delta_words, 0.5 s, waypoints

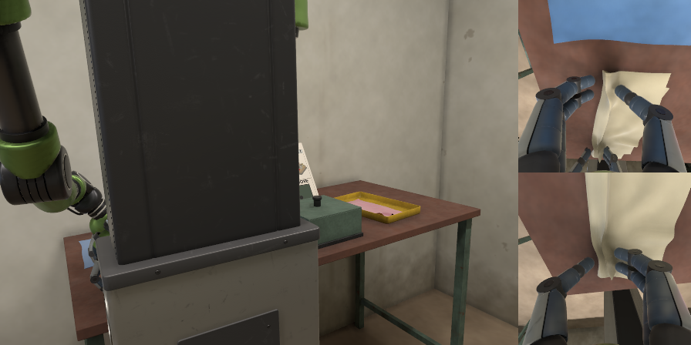R -361 447 850, 1 100 0, 90 -1 45, 29, tips 0 -24 146, 12 22 147, -12 23 147. L -442 447 1012, -1 100 0, 89 1 45, 29, tips 0 24 145, 12 -22 147, -12 -22 147. Base. Camera 474, -1 20 98, 100 4 0

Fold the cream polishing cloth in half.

R left 7 up 24 near 4 tipaway 0 close 1t500500500i500500500m500499500 L left 6 up 23 near 3 tipaway 0 open 1t500500500i500500500m500500500 B500500500
